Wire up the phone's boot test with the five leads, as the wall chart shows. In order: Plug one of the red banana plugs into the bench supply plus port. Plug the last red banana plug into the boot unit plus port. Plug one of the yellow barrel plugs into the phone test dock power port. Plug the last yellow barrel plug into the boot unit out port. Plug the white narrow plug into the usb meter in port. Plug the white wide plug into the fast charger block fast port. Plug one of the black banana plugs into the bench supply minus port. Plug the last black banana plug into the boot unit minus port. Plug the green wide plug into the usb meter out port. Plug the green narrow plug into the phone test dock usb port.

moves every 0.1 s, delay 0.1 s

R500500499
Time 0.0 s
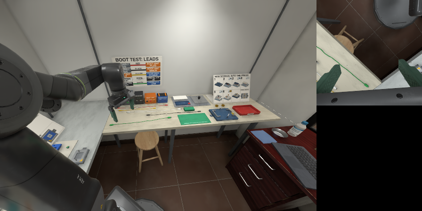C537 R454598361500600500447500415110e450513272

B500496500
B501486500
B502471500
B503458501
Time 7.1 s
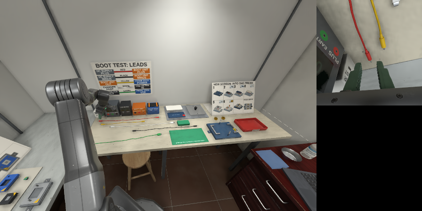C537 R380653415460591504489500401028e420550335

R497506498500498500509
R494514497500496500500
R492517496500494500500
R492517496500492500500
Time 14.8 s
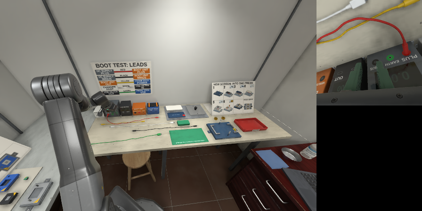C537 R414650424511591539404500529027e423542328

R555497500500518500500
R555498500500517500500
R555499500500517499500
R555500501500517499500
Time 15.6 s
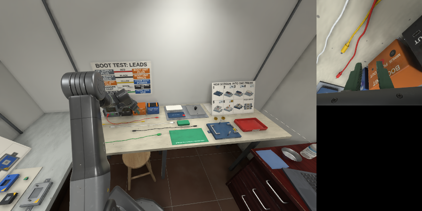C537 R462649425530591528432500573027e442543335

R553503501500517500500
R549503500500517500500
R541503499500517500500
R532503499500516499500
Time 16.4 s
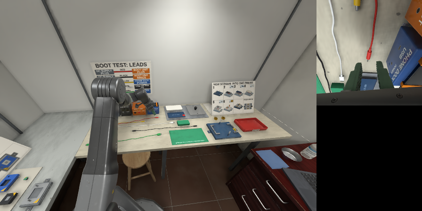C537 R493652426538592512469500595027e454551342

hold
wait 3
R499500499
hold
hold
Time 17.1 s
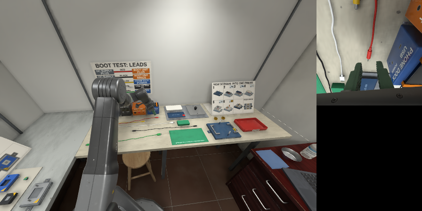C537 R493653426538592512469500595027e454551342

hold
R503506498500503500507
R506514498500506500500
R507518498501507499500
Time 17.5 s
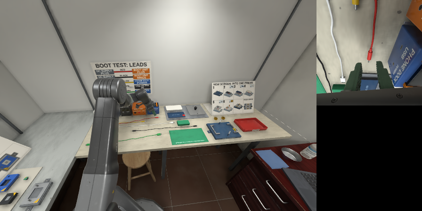C537 R494656426539592510473501596034e454553344

R507518498501508499500
R507517498500509500500
R507516498500509500500
R505513498500508500500
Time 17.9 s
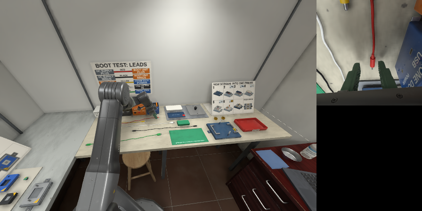C537 R497664425541591506486500599034e455559348

R503508498500506500500
R501503499501503500500
hold
R500499499500500500500
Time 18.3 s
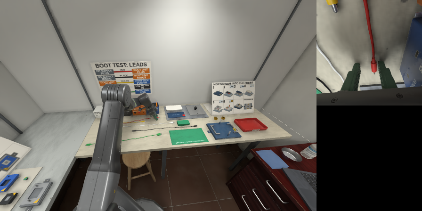C537 R498666425541591504491500600034e456561349

R500499499500500500466
R500499499
hold
hold
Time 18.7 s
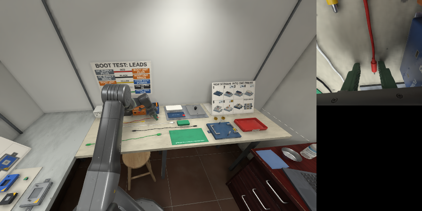C537 R498666425541591504491500600028e456561349

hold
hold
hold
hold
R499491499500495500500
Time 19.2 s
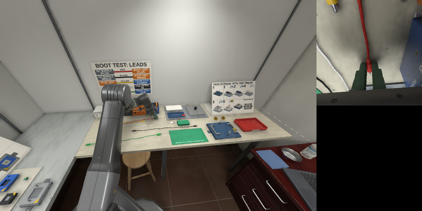C537 R498666425541591504491500600010e456561349

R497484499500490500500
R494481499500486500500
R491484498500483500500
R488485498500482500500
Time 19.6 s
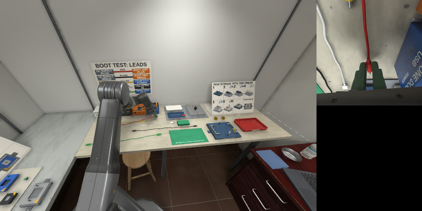C537 R495660425539591512472500596011e455554345

R486486497500481500500
R485489497500481500500
R483491497500482500500
R482493497500482500500
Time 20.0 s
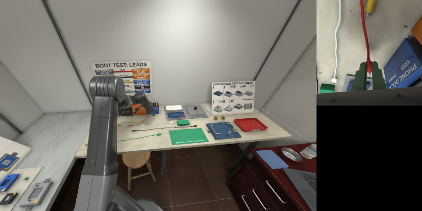C537 R489655425535591522446500584010e453547339

R482494497500482500500
R482495497500482500500
R481496497500482501500
R481497497500482501500
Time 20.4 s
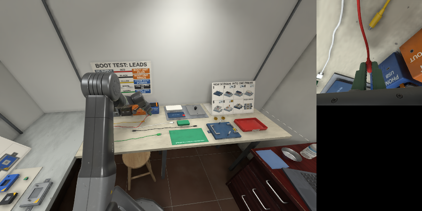C537 R481653424527591531425500566010e451543335

R481499497500482500500
R480499497500481500500
R480500497500481500500
R481501498500482500500
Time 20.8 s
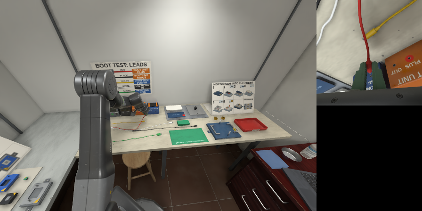C537 R472653423518591537409500542010e449540332

R481502499500482500500
R480503499500482500500
R481504500500482500500
R482505502500482501500
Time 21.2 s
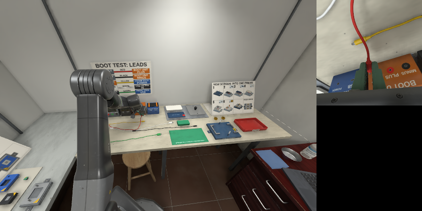C537 R464655423507591540401501516010e447540331

R483507504500482501500
R487508507500484500500
R491508509500487500500
R495505505500493500500
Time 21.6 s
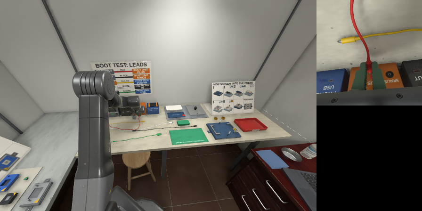C537 R458658427497591541400500492010e447543335

hold
R500499499
hold
hold
hold
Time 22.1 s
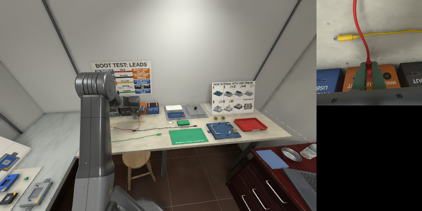C537 R458659427496591541400500491010e447543335

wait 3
R500499503499499500500
R500499507498499500500
R500499508
R499499508
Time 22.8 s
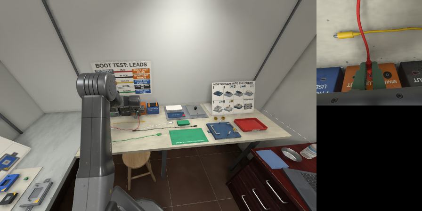C537 R458659429496592539401500490010e447545337

R499499508
R499499509
R499499510
R499499509
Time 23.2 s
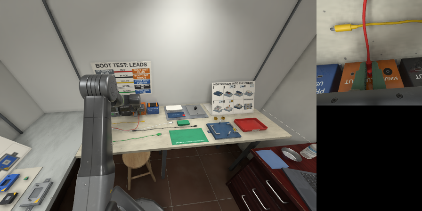C537 R457659433496592538401500490010e447547339

R499499509
hold
hold
R500499501
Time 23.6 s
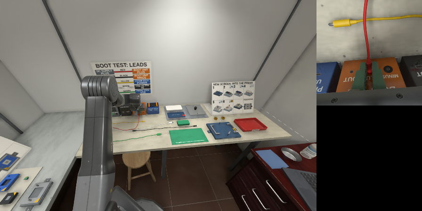C537 R457659434496593538401500490010e447548340

R501499498
R501499497
hold
hold
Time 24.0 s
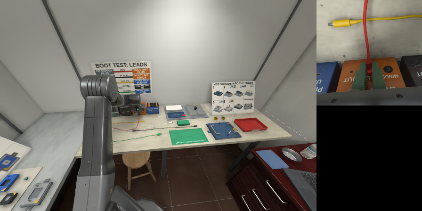C537 R457659433496592539401500490010e447547339

R500498498500500500513
hold
hold
hold
R499495496500498500500
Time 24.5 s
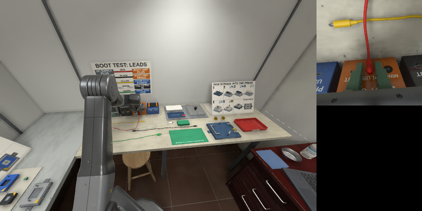C537 R457659433496592539401500490023e447547339

R496489493500492500500
R489483489500487500500
R479482485500483500500
R470484483500481500504
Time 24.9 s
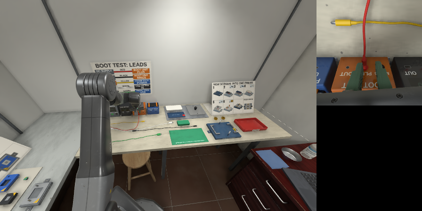C537 R452653429489592538404500472023e447542334

R465488484500481500500
R463492484500481500500
R462495485500481500500
R462497485500481501500
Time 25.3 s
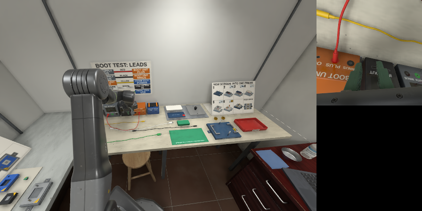C537 R436649423479592533416501446027e442538329

R462498486500480501500
R462499486500480500500
R461500486500481500500
R462500486500481501500
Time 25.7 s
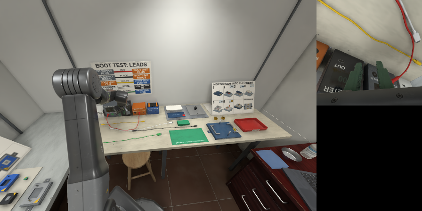C537 R419649417470592526435500424027e437538328

R463501486500481501500
R462502486500481501500
R462502486500481501500
R464503486500481500500
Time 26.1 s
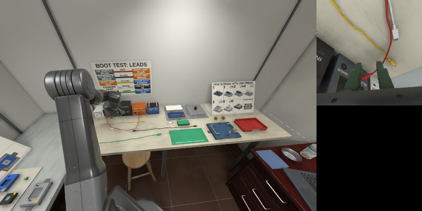C537 R403650411463592516460500408027e431539328

R465504487500481500500
R470504488500482501500
R478504490500485501500
R487502493500490501500
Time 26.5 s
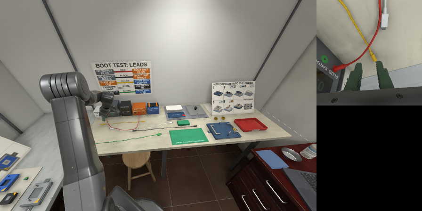C537 R390653407460592506485500401027e425542329

hold
R500499499501499500500
hold
R500499499500500500500
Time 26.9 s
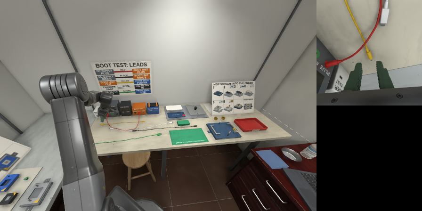C537 R388653406460591505490500401027e425543330

R499503499500499500500
R496511500500497500500
R493516500500494500500
R493517500500492500500
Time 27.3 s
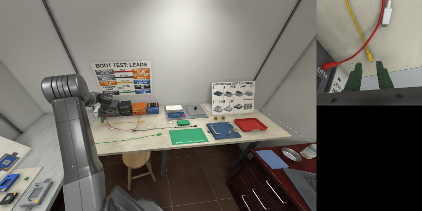C537 R387657407460591502494500400027e423546332

R494517499500492500500
R494517499500492500500
R494515498500492500500
R496510498500494500500
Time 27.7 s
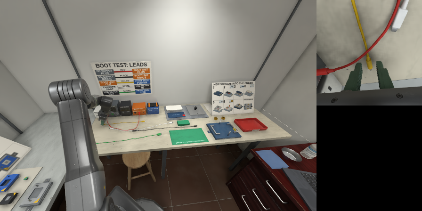C537 R384665407460592497507500400027e421552337

R498505498500496500500
hold
hold
R500499499500500500473
hold
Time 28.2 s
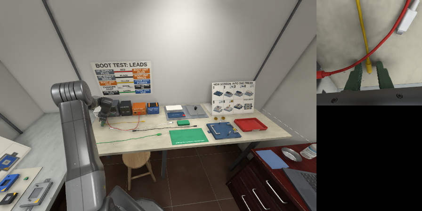C537 R383666406460592495511500401027e420553338

hold
hold
hold
hold
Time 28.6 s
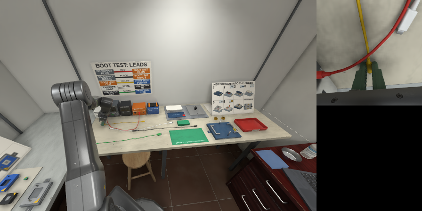C537 R383667406460592495511499401009e420553338

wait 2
R502494492501505500500
R505490485501510500500
R510488476500513500500
R516491470500515500500
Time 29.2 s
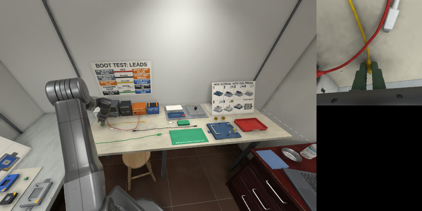C537 R386664401460592501498500400009e422546332

R525492467500516500500
R533492465500517500500
R539492468500517500500
R543493473500516499500
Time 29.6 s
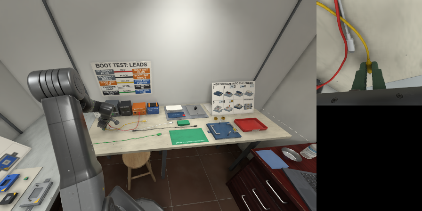C537 R399660387461591512473500404009e429534321

R547495480499516499500
R549495486499517500500
R550495493500517500500
R551495498500517499500
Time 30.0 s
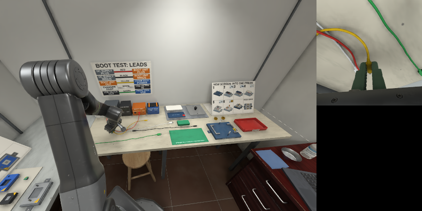C537 R420658381465591520449500414009e439528315

R551496504500517499500
R550496511500516499500
R548497517500516499500
R546497523500517499500
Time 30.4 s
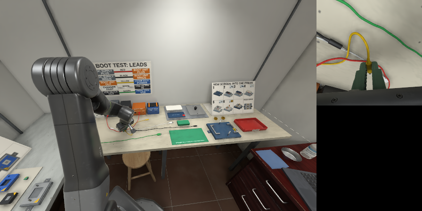C537 R442657386471592528430500429009e448527315

R543498529500517499500
R539499533500517500500
R533499538500517500500
R528499542501517499500
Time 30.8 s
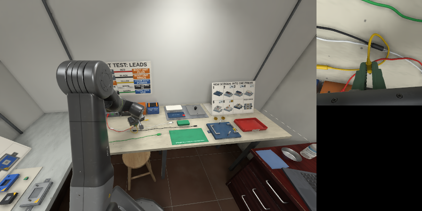C537 R459656400479592534414499450009e454532322

R522501545501517499500
R517502546501517500500
R510503543500517500500
R504503536500516499500
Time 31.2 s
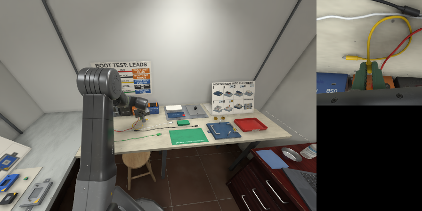C537 R467658420489592537404499473009e454540332

R500503527501514499500
R499503519501512500500
R499502509501507500500
R500500502
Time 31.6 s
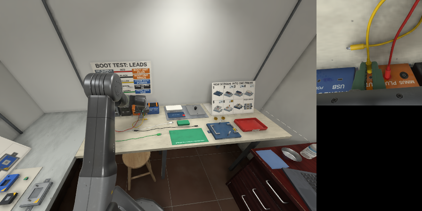C537 R467659429496592539400500490009e452545337

hold
hold
hold
hold
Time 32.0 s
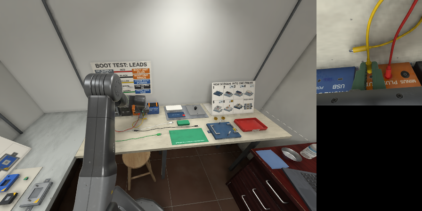C537 R467659429496592539400500490009e452545337

hold
hold
hold
hold
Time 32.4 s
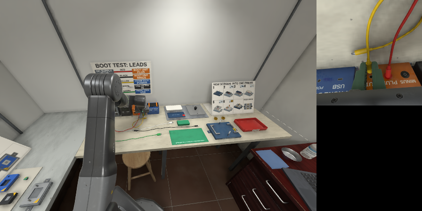C537 R467659429496592539400500490009e452545337

hold
hold
hold
hold
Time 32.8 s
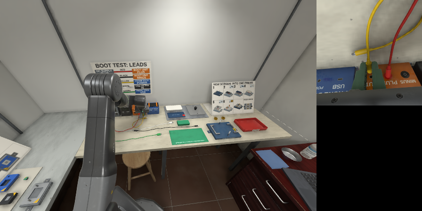C537 R467659429496592539400500490009e452545337

R499499503499500500500
R498499507498500500500
R498499508
R499499507
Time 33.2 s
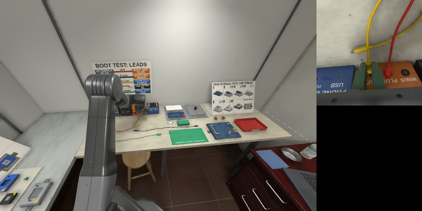C537 R467659431496593538400500490009e452547338

R499499506
R499499507
R499499509
R499499510
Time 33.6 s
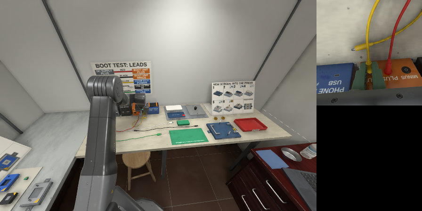C537 R466659434496593536401500490009e452548341

R499499509
hold
hold
hold
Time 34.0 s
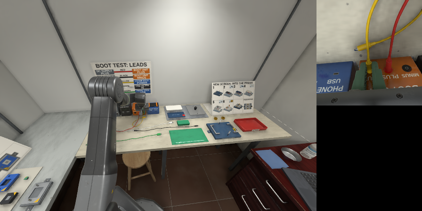C537 R466659435496593536401500490009e452549341

R499499501
R500499498
hold
R500499498
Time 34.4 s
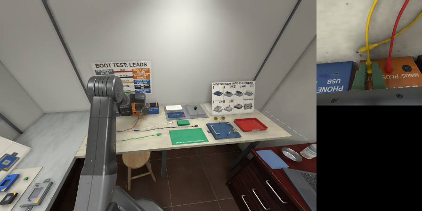C537 R466659434496593538401500490009e452548340

hold
hold
hold
hold
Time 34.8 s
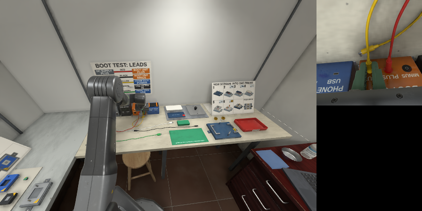C537 R466659434496593538400500490009e452548340

hold
hold
hold
R500499496
